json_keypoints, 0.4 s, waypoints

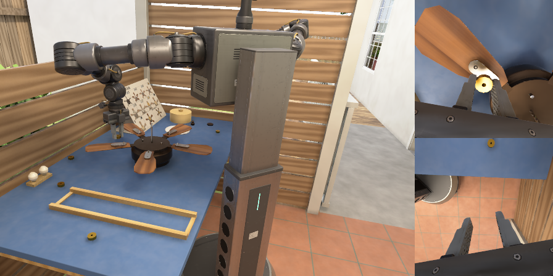R 426 -350 1066, 0 0 -100, 90 -45 0, 40. L 362 435 913, 0 0 -100, 39 -92 0, 26. Base. Camera -896 661 1436, 80 -45 -39, -47 -88 6
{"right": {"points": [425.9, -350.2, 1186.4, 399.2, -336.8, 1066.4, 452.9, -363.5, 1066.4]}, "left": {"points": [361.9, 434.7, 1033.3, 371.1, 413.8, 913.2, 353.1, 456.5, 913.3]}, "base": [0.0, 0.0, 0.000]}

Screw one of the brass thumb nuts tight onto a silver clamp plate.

{"right": {"points": [425.4, -349.8, 1186.7, 398.7, -336.4, 1066.7, 452.4, -363.1, 1066.7]}, "left": {"points": [362.6, 432.9, 1033.3, 369.0, 416.4, 913.4, 355.5, 448.6, 913.3]}}
